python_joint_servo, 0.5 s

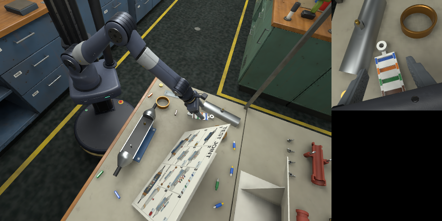R joints -51 56 66 26 18 146, 476 561 60, 30 59 -75, 89 -46 -1, 68. Torso joints 455. Base. Camera 849 149 785, -50 26 -83, 35 93 8
arm.servo_j([-0.888, 0.984, 1.160, 0.456, 0.321, 2.555])
arm.gripper.move(0.068)
torso.move(0.455)
base.move(0.000, 0.000, 0.000)

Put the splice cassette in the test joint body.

arm.servo_j([-0.897, 1.060, 1.149, 0.548, 0.262, 2.447])
